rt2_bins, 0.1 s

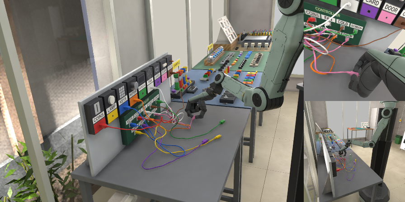R 219 -523 874, 28 16 -95, 52 -85 0, 1, tips 23 40 129, 25 66 131, 8 54 76, -13 52 67. Base. Camera 825 767 1550, -26 -89 -36, -95 31 -8

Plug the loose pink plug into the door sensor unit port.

0 120 125 130 126 131 128 255 128 128 128 128 128 128 128 128 128 128 128 128 128 128 128
